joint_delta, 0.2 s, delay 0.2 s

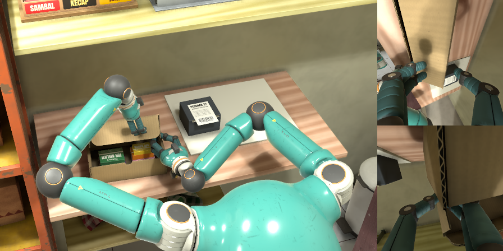R joints 123 18 -93 110 7 -108 22, 524 139 978, 99 15 -6, -15 99 3, 0, tips 0 -7 144, 12 7 146, -12 6 146. L joints 118 88 -55 110 -73 82 46, 517 207 1077, 37 -32 -87, 90 -10 42, 53, tips 0 36 145, 12 -34 146, -12 -34 147. Torso joints 371. Base. Camera -741 518 2194, 70 -27 -66, -34 -94 2

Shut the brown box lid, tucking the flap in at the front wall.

R501501502501500501500500t500523487i500480489m500476485 L527340436243582694456503t500500500i500495501m500500500 B500500500
